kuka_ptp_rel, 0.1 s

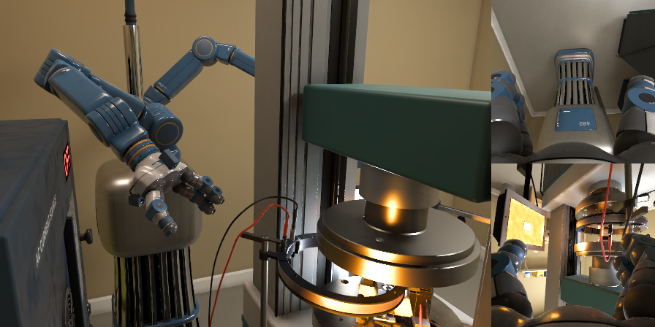R joints -16 -53 -85 96 -31 26 -127, -9 -754 53, 50 -58 -64, 76 65 0, 99, tips 0 -62 116, 15 60 117, -15 60 117. L joints -26 46 -4 81 -18 63 123, 516 -7 20, 0 0 -100, 0 -100 0, 115, tips 0 72 116, 15 -71 117, -15 -71 117. Torso joints 310. Camera -138 -1361 292, 35 91 -25, 93 -36 0

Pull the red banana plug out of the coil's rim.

R: GRIP(99.6)
